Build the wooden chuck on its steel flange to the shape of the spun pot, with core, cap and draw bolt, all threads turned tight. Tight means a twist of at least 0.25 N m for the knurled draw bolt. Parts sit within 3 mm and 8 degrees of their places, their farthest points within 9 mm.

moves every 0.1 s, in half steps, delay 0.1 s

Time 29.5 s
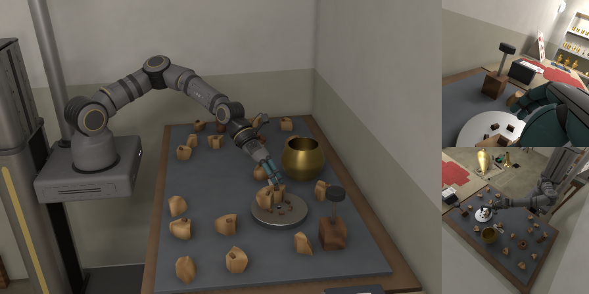C527 R529647489547587487512480403051t513507605i518571605m503571605e447600573

R484426535500494500500
R480444540500490500500
R477466543501488502500
R479482546501488502500
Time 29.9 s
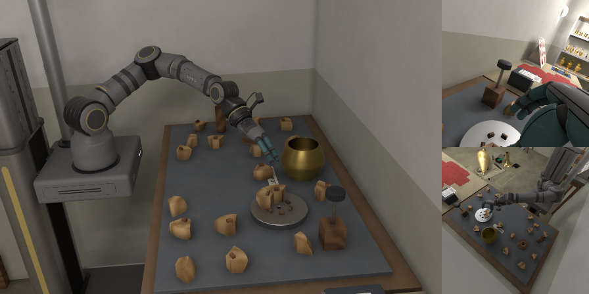C527 R526635495547587489516480403051t512507605i518571605m503571605e441593577

R479492546501486502500
R479498546501484502500
R479500544501482504500
R479500546501480504500
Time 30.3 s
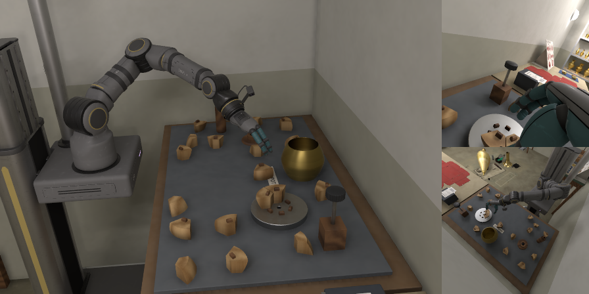C527 R522633503547588494524480405051t512507605i518571605m503571605e434587580

R481500545501478504500
R479500546501476504500
R479500544501474504500
R479500544501474504500
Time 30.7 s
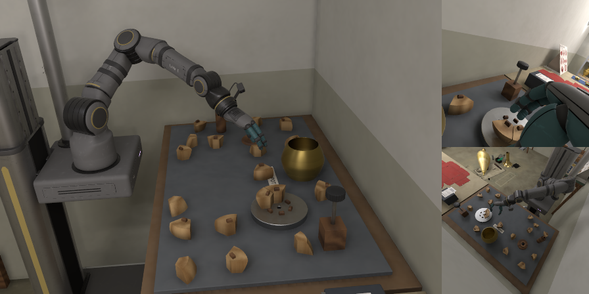C527 R519633511545589500537481409051t512507605i518571605m503571605e427580580

R479500544501472504500
R479500544500470506500
R479498544500468506500
R479498544500466506500
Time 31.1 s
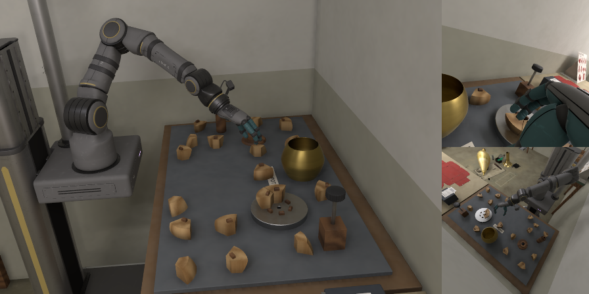C527 R516633518542590506550482415051t512507605i518571605m503571605e418570576

R481498545498464506500
R481500545498462506500
R481500545498460508500
R481500545498458508500
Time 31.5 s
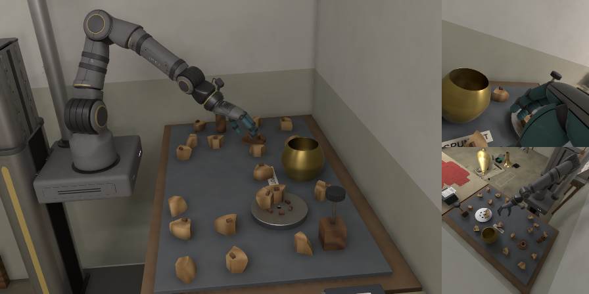C527 R512633526537592514567484427051t512507605i518571605m503571605e411561566

R481498545498456508500
R481498545498456508500
R483498539498458506500
R486500535496462505500
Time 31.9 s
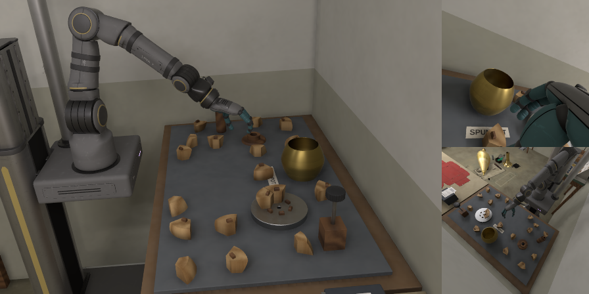C527 R508633535528594521585486449051t512507605i518571605m503571605e405556552

R488500526497470503500
R492500521499478504500
hold
hold
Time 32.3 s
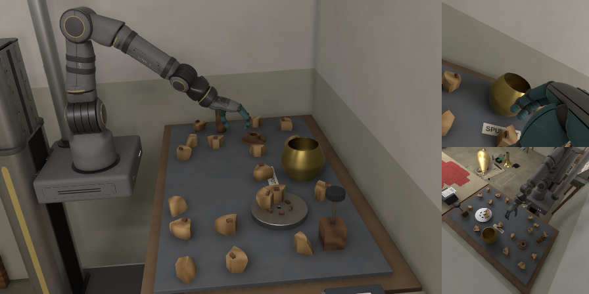C527 R506633540522595524593488465051t512507605i518571605m503571605e403554543

hold
R501500498500500500500
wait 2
R499500504500494500500
R497500510498488501500
R495500519497478503500
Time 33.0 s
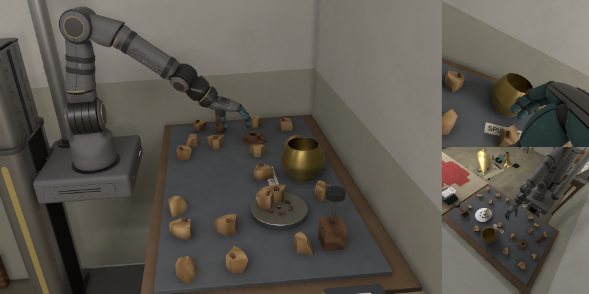C527 R505633540521595524593488466051t512507605i518571605m503571605e403554541

R491500524497472503500
R487500532495464505500
R486498535495458505500
R485498537493454504500
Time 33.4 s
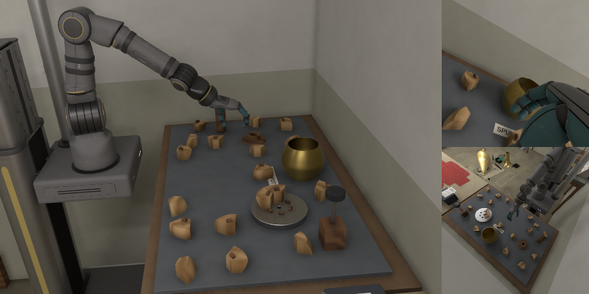C527 R504633544516595525597489479051t512507605i518571605m503571605e403554540

R485498537495454505500
R486500535493454502500
R486500535493454502500
R486500534493454502500
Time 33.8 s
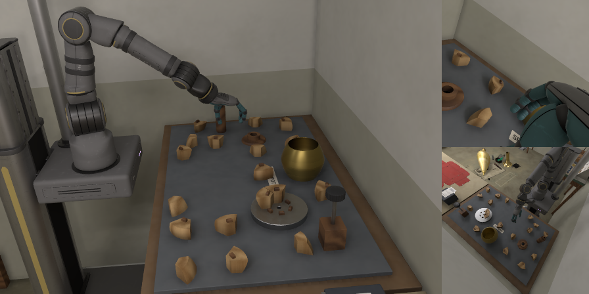C527 R501633551507597524599491508051t512507605i518571605m503571605e403554538

R486500534493454502500
R488498534493454502500
R486500534493454502500
R489498532491454502500
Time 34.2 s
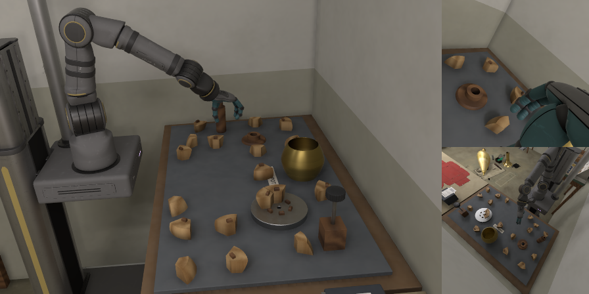C527 R498633556500598521595493532051t512507605i518571605m503571605e405554533

R487500532492454500500
R487500532492454500500
R487500532494454500500
R487500532494454500500
